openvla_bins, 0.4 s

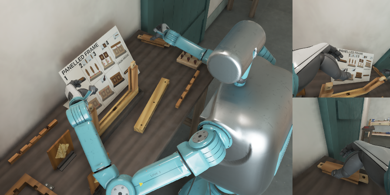R 47 -365 1867, -62 16 77, 40 -78 48, 60, tips 15 9 124, 21 84 125, 4 84 125. L -231 -42 1260, 40 -26 88, 89 35 -30, 59, tips 15 -10 125, 21 -84 126, 4 -84 125. Base. Camera 1239, 0 -65 -76

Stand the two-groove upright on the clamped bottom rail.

126 133 139 128 128 128 135 128 133 128 128 124 128 128 123 128 128 128 128 128 128 128 158 128 128 128 128 128 128 128 128 128 128 128 128
